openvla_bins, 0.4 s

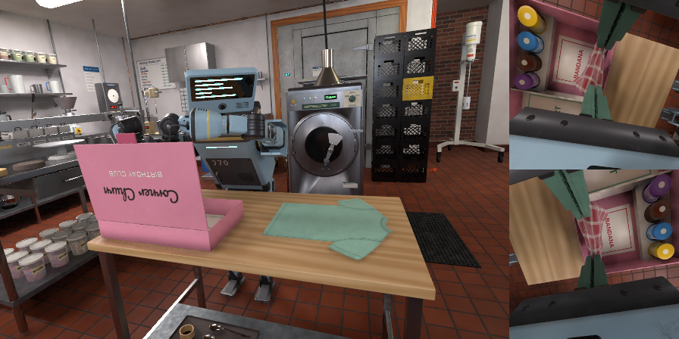R -419 24 1147, 33 92 20, -33 31 -89, 3. L -337 24 1118, -14 92 36, 33 -30 89, 2. Base. Camera 436, -7 -97 -24

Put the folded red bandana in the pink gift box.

129 142 135 140 128 123 0 130 142 135 141 128 124 0 128 128 128
